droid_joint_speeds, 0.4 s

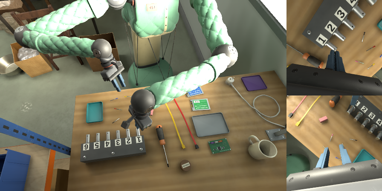R joints 38 79 -34 141 -111 74 -169, 582 -346 134, 49 18 -85, 67 -71 23, 30. L joints 80 -2 -74 75 -106 92 1, 794 -312 106, 6 -16 -98, -95 -30 -1, 2. Torso joints 561. Camera 1029 -331 815, -47 11 -88, 27 96 -3

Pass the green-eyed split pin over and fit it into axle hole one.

[0.00, 0.00, 0.00, 0.00, 0.00, 0.00, 0.00, 0.73, -0.01, 0.00, -0.01, 0.00, -0.01, -0.01, 0.00, 1.00, 0.000]
